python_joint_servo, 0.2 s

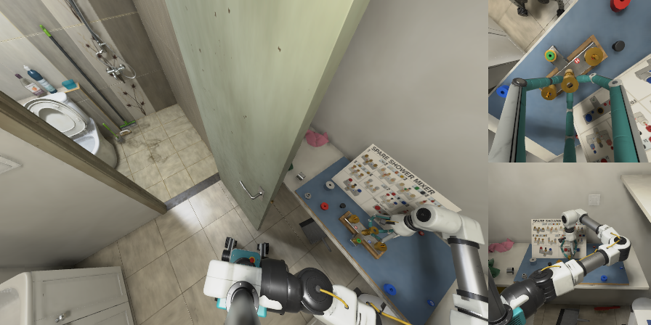R joints 83 109 -73 100 -85 96 -160, 301 -601 981, 1 1 -100, 88 -48 0, 31, tips 0 -21 197, 19 11 199, -20 12 198. Torso joints 320. Base. Camera 91 -2 1830, 50 8 -86, 15 -99 -1
arm.servo_j([1.440, 1.905, -1.273, 1.738, -1.487, 1.670, -2.797])
arm.gripper.move(0.031)
arm.move_thumb(0.000, -0.021, 0.197)
arm.move_index(0.019, 0.011, 0.199)
arm.move_middle(-0.020, 0.012, 0.198)
torso.move(0.320)
base.move(0.000, 0.000, 0.000)

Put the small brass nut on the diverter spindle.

arm.servo_j([1.428, 1.912, -1.311, 1.751, -1.490, 1.620, -2.794])
arm.gripper.move(0.016)
arm.move_thumb(0.000, 0.002, 0.190)
arm.move_index(-0.016, -0.007, 0.183)
arm.move_middle(0.013, -0.007, 0.183)
